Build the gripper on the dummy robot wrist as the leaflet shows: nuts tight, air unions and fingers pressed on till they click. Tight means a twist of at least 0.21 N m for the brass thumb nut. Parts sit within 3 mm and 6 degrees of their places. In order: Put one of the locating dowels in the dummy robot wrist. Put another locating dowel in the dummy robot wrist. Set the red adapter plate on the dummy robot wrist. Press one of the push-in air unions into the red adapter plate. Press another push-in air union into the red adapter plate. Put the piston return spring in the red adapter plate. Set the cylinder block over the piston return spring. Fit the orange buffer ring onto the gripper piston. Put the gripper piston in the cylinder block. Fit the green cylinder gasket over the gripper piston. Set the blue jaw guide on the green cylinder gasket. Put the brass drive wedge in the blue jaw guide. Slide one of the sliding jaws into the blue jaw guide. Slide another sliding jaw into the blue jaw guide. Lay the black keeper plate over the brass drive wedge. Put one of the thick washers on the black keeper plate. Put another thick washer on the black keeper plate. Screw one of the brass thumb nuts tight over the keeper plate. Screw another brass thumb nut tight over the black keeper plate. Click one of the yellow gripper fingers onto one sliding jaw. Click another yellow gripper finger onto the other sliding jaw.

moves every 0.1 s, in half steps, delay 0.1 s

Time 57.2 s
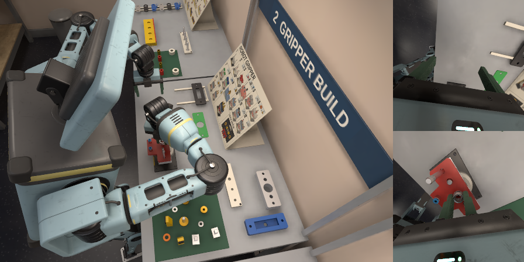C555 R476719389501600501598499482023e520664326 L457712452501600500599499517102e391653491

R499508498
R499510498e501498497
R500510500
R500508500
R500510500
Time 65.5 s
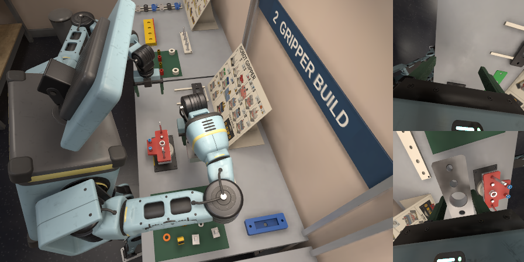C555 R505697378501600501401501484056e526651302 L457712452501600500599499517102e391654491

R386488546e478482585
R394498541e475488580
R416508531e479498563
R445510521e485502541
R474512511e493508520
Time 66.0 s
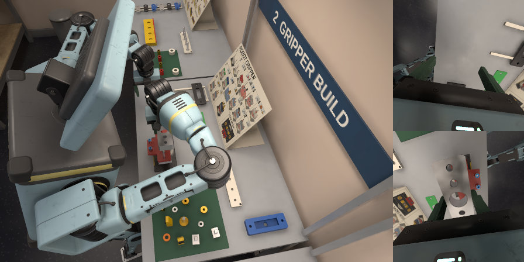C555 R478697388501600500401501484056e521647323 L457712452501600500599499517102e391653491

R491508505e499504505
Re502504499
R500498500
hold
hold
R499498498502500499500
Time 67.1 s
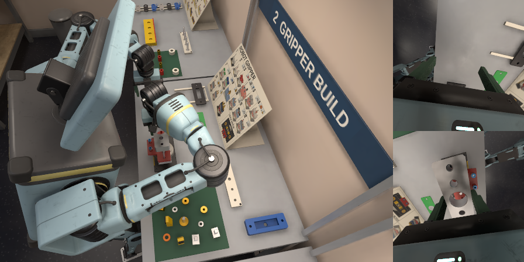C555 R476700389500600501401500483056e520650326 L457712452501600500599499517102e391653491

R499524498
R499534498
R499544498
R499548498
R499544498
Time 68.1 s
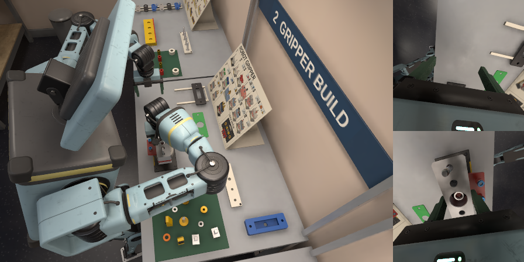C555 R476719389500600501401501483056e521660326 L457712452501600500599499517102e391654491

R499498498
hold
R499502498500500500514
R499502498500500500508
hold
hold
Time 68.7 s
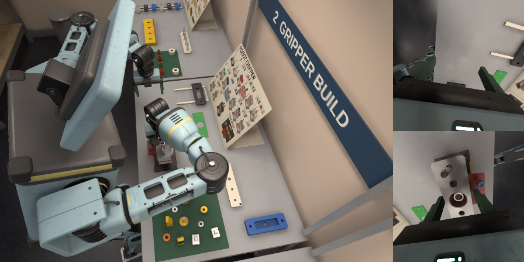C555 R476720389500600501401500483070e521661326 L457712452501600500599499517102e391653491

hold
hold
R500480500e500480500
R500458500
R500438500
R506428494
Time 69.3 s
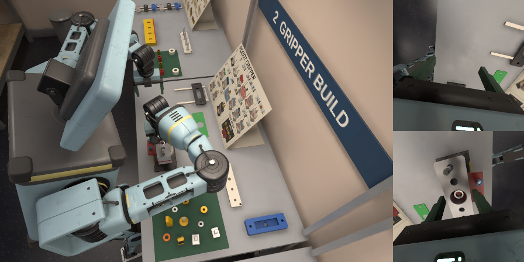C555 R476716389500600501401501483064e521657326 L457712452501600500599499517102e391653491

R528426469500498500500
R552436439500496500477
R570462414498494501500
R577488402498494501500
R575504395500494500500
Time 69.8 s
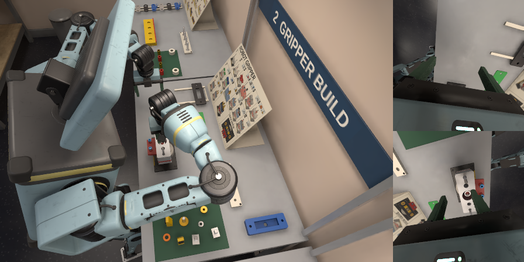C555 R486699377500600501402501480050e525649310 L457712452501600500599499517102e391653491

R569512392500494500500
R561520390498494501500
R552526388e479520366
R548530384498496501500e464516361
R543532384499494498500e451518366
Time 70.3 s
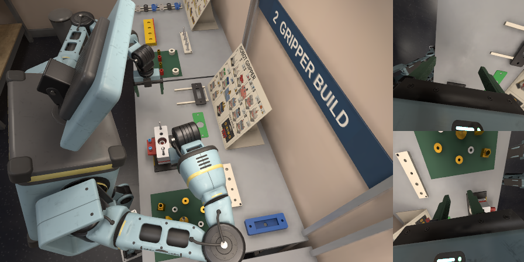C555 R504703347500600501403500476041e525655273 L457712452501600500599499517102e391654491

R538530383499494498500e438518367
R531532380498494501500e425516377
R526530378498494501500
R521530378499494498500
R515528384499494498500
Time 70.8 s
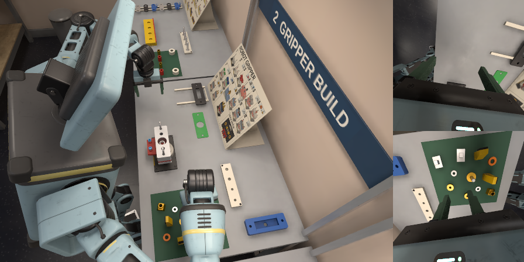C555 R513711315500600501405500470041e506659238 L457712452501600500599499517102e391653491

R510526394
R506524420500498500500
R503520450500498500500
R502512476
hold
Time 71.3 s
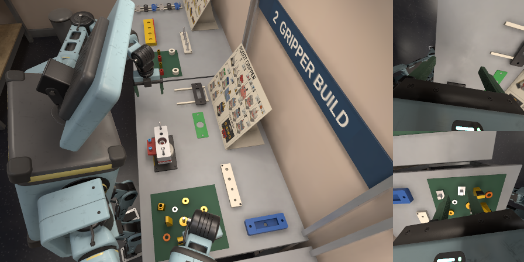C555 R516718290501600501406501467041e484660220 L457712452501600500599499517102e391653491

hold
R500500500
B499500500
B495504500
B487512500
B478520500
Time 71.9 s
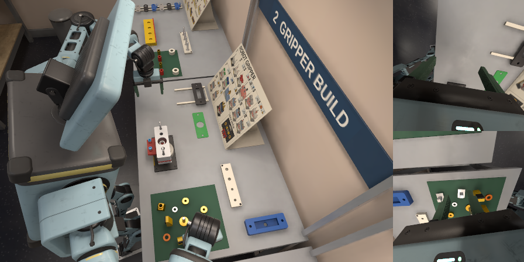C555 R516719289501600501406501467041e482659219 L457712452501600500599499517102e390653492

B471526500
B467530500
B467531500
B470528500
B475523500
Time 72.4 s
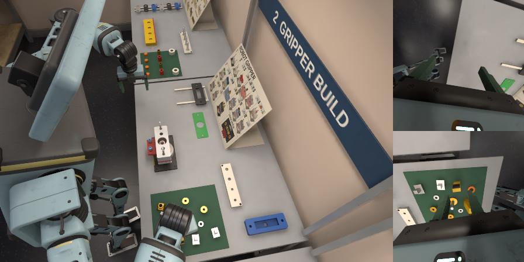C555 R495719296501600501406501467041e462659226 L437712459501600500599499517102e370653498

B482516500
B491507500
hold
R506504499
hold
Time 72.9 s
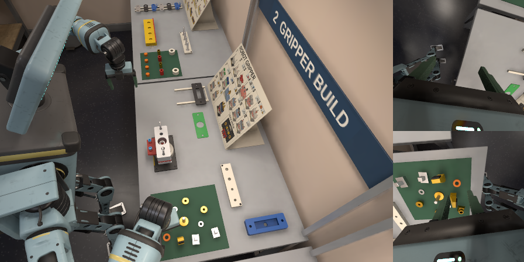C555 R485719299501600501406501467041e452659229 L426712462501600500599499517102e360653501

hold
hold
hold
hold
hold
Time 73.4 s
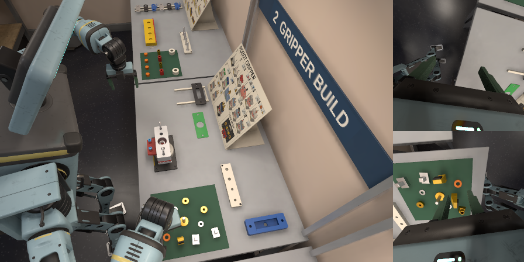C555 R485719299501600501406501467041e452659229 L427712462501600500599499517102e360653501

hold
R500516500
R501536497
R501548497
R500548500497500499500
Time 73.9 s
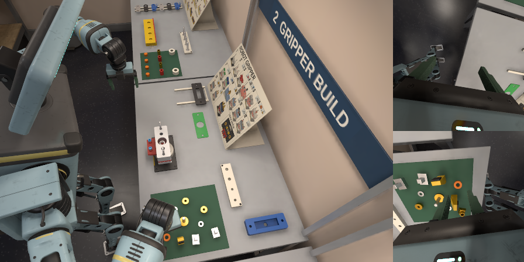C555 R485723299501600501406501467041e452660229 L427712462501600500599499517102e360653501

R500544500
R500538500500500500500
R500534500
R499534498
R499534498
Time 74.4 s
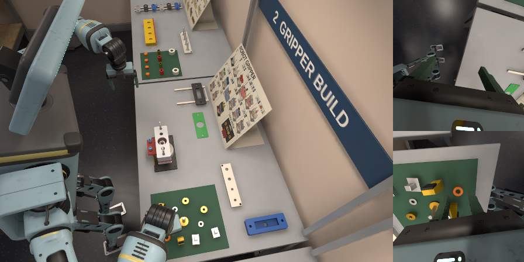C555 R486734299501600500406501467041e455662231 L427712462501600500599499517102e360653501

R500530500
R500518500
hold
hold
R500500500500500500460
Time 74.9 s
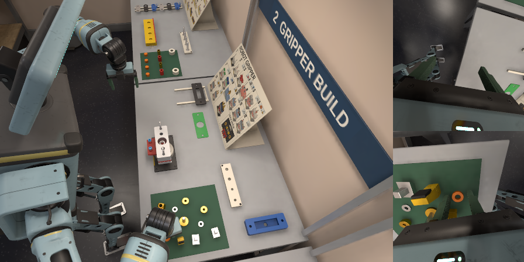C555 R486740299501600500406501467041e456663231 L427712462501600500599499517102e360653501

hold
hold
hold
R500498500
R500484500
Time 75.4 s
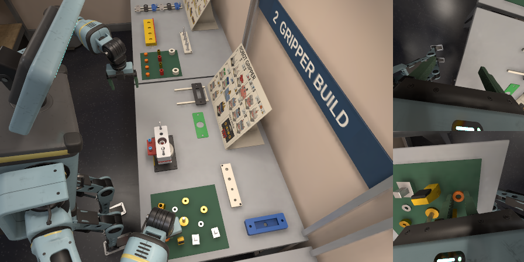C555 R486740299501600500406501467026e456663231 L427712462501600500599499517102e360653501

R500466500
R500452500
R500450500
R500468500
hold
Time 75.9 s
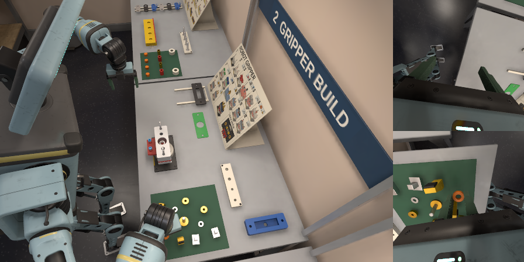C555 R485730299501600500406501467026e454661230 L427712462501600500599499517102e360653501

hold
hold
R501480502
R505460504
R521454520
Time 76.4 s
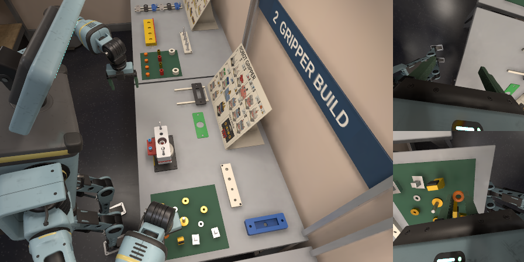C555 R486727299501600500406501467026e453661230 L427712462501600500599499517102e360653501

R541460538
R564476557
R574496566e580506562
R552522548
R522534522
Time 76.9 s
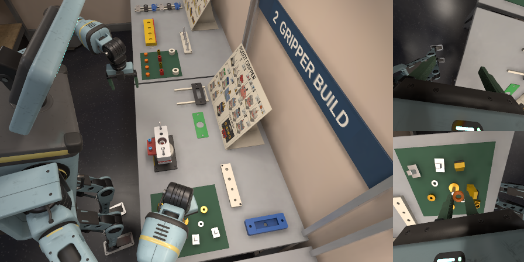C555 R500721312500600500406500467026e467662240 L427712462501600500599499517102e360653501

R505532504
R500518500
R500508500
R500504500
hold
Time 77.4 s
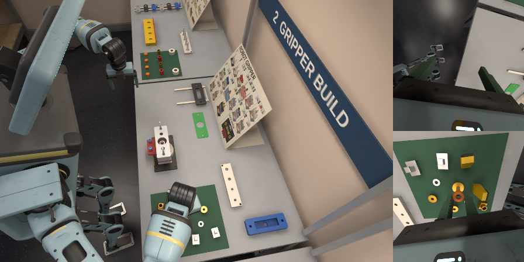C555 R501726313501600500406501467026e471663243 L427712462501600500599499517102e360653501

hold
R500502500
R500506500501500497500
R500508500
R500510500
R500514500
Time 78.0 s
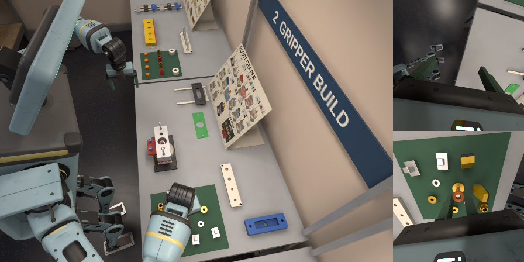C555 R501728313502600501406502467026e470664242 L427712462501600500599499517102e360653501

R500522500
R500534500
R500542500
R499538498
R500526500
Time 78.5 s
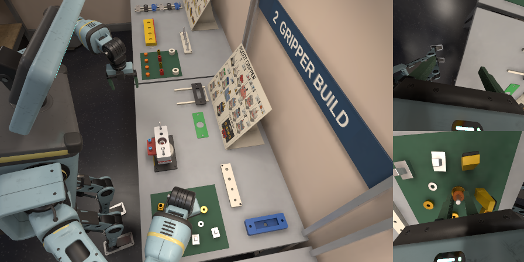C555 R501736313502600500406502467026e471666243 L427712462501600500599499517102e360653501

R500512500
hold
hold
R500502500501498502515
R500502500501498502509
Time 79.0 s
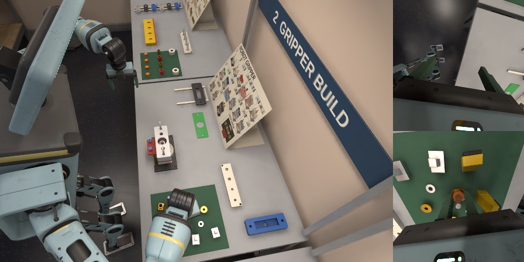C555 R501738313502600501406502467026e471667244 L427712462501600500599499517102e360653501

R500502500500500500500
hold
hold
hold
R500488500
R500478500501500502500
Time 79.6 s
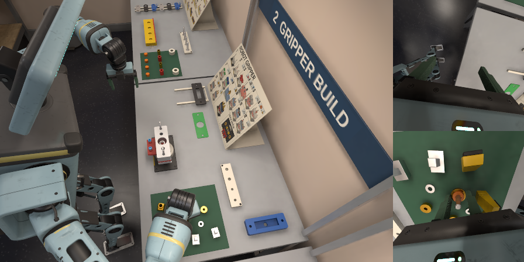C555 R501738313501600501406502466035e471667244 L427712462501600500599499517102e360653501

R502476499499500503500
R502480499
R500486500
hold
hold
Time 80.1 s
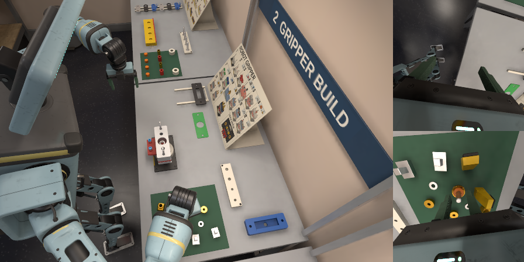C555 R501733313500600500406500466035e471666243 L427712462501600500599499517102e360653501

R500500500500500500465
hold
hold
hold
hold
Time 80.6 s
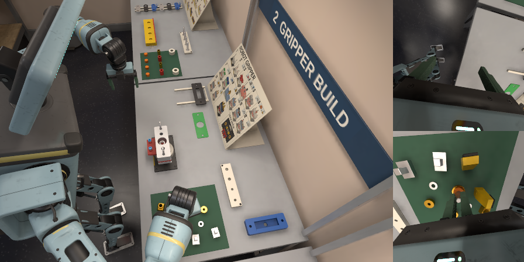C555 R501733313500600501406501466011e471666243 L427712462501600500599499517102e360653501

hold
R500498500
R500484500
R501466502
R501452502
R500450500
R500468500
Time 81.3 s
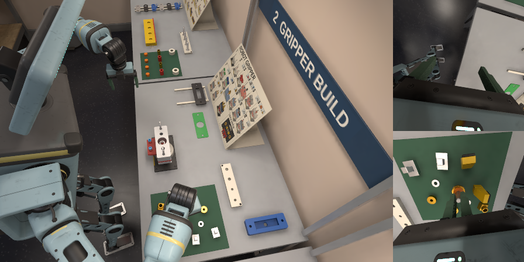C555 R501727313500600501406501466011e471664243 L427712462501600500599499517102e360653501

R500488500
hold
hold
R499480503
R497456511
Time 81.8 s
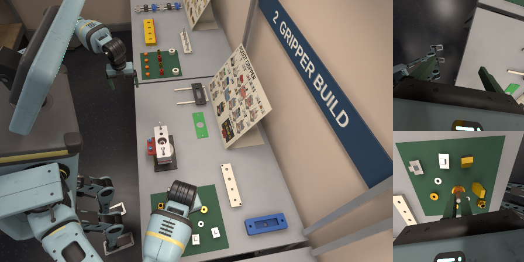C555 R501723313500600501406500466011e470663242 L427712462501600500599499517102e360653501

R491436536e523480524
R481428562e540476541
R473432588
R466442604
R463444610
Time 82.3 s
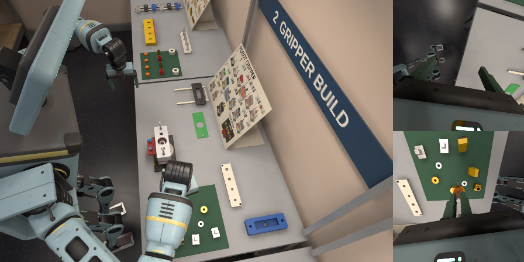C555 R497707325500600500406500466011e478659251 L427712462501600500599499517102e360654501

R463446610
R462452613e549468611
R462460617e540464618
R461474618
R459488619502500499500
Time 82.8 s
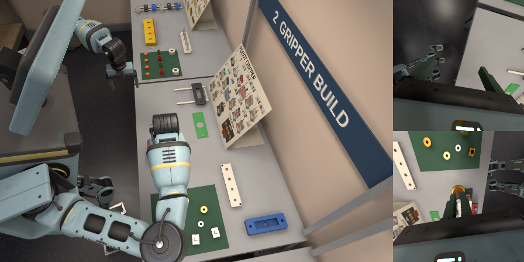C555 R487693356500600500406500466011e493651280 L427712462501600501599499517102e360653501

R461500618
R464510612
R473534583
R482554552
R493558523e500524519
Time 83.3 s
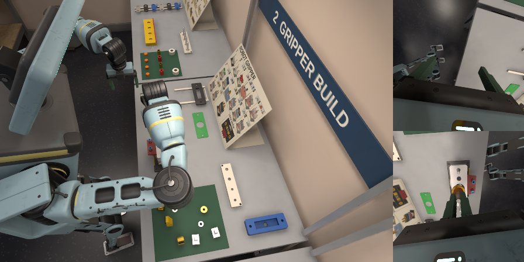C555 R477695386500600500406500466011e496651312 L427712462501600500599499517102e360653501

R499550505
R500534500
R499520498
R500506500
hold
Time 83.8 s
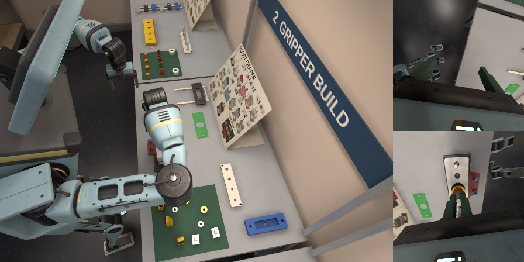C555 R476706389500600501406501466011e496656314 L427712462501600500599499517102e360653501

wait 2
R502502499
R502506499499500498500
R501508497
R499508498
R500510500
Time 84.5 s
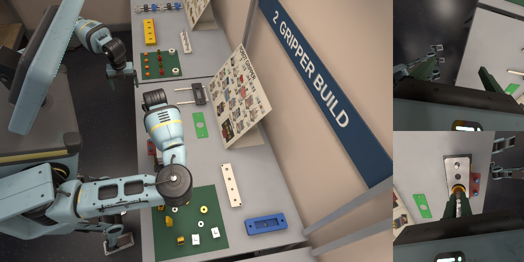C555 R476707389501600500406501466011e496656314 L427712462501600500599499517102e360653501

R500514500
R500518500
R500516500
R500508500
R500502500
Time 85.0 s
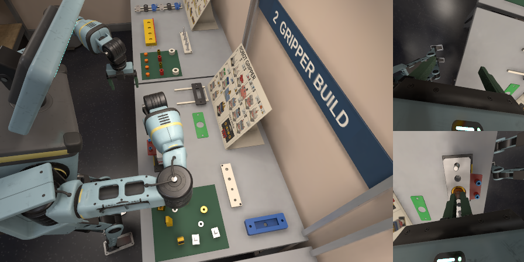C555 R476711389501600500406501466011e496659314 L427712462501600500599499517102e360653501

hold
hold
R500500500500500500514
R500500500500500500509
hold
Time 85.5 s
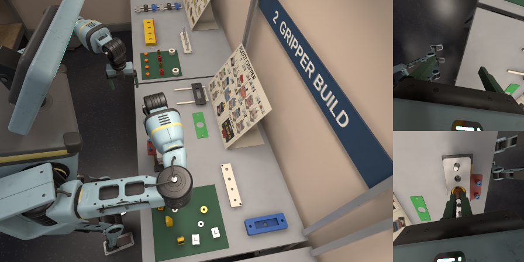C555 R476712389501600500406501466018e496659314 L427712462501600500599499517102e360653501

hold
hold
hold
R500484500
R501466502
R504452507
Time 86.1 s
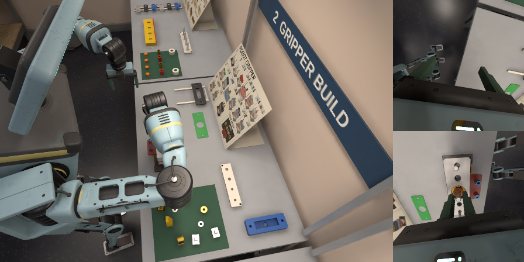C555 R476709389501600501406501466020e496658314 L427712462501600500599499517102e360653501

R511450514501502502540
R531456540501506502540
R552468565498510501540
R564478581500514500529
R569488585502516499500
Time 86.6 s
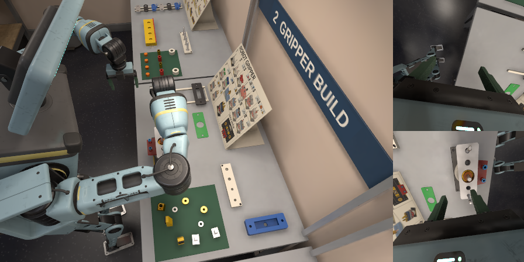C555 R484698399499600500404500471063e494652321 L427712462501600500599499517102e360653501

R566494580501514497500
R558498570501512497500
R543502554501508497500
R529506537501506497500
R516506519
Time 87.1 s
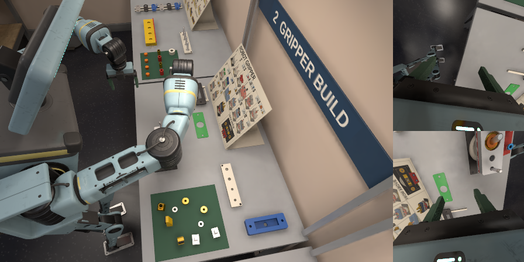C555 R498697417500600501402500482070e487651340 L427712462501600500599499517102e360653501

hold
hold
R500500500500500500500
R500500500
B501500500
B510501500
